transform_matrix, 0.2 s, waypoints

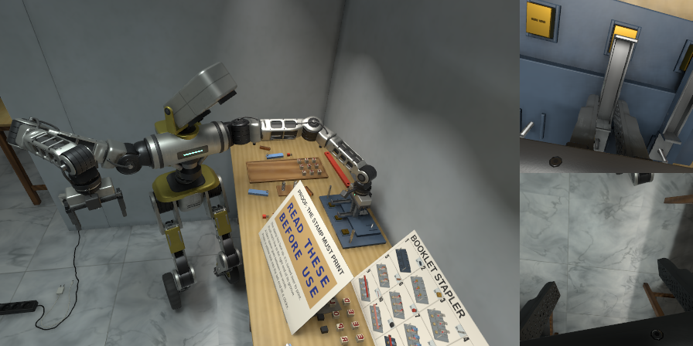R 317 -340 324, 0 0 -100, 0 100 0, 110. L 433 578 44, 0 0 -100, -95 30 0, 19. Base. Camera 1072 -255 1009, -68 38 -63, 47 88 4
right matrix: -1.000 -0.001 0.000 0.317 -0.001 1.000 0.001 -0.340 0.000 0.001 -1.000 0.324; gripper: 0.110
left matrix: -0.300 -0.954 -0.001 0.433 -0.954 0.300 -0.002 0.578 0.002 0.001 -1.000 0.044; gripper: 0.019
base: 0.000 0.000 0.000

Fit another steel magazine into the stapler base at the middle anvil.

left matrix: -0.299 -0.954 -0.002 0.433 -0.954 0.299 -0.003 0.577 0.004 0.001 -1.000 0.042; gripper: 0.013
base: 0.000 0.000 0.001
